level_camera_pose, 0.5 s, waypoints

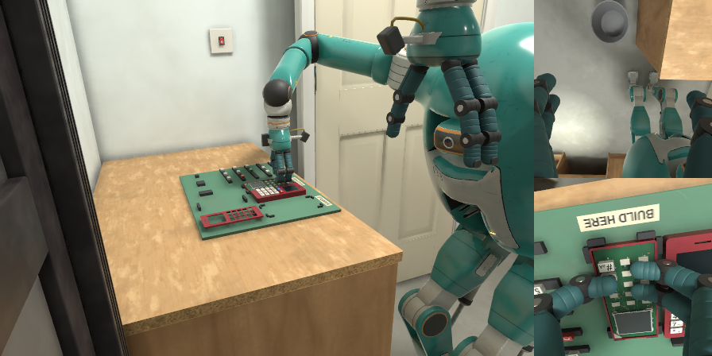R 19 335 920, -1 100 0, 25 0 -97, 11, tips 0 -14 126, 12 14 131, -12 15 130. L 199 112 434, 0 100 0, -31 0 95, 126, tips 0 75 145, 12 -74 147, -12 -74 147. Base. Camera 354, -2 33 94, 100 5 0
R505584480499600500525500403011t500500500i500500500m500500500 L550528359500600500469500595126t500500500i500500500m500500500 B500500500

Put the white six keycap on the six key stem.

R493576486501600498523498403014t500498504 L549528359
